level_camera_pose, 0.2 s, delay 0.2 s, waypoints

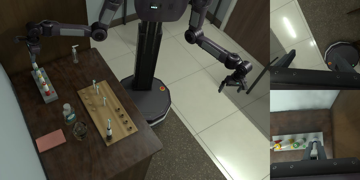R -539 1088 999, -23 96 -15, -53 0 85, 11. L 661 1149 870, 0 100 0, -100 0 -4, 110. Base. Camera 1256, 6 80 59, 100 -7 0
R365772500477596485447500585011 L665787467500600500400500496110 B500500500

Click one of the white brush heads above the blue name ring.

R365773500476596485447500585000
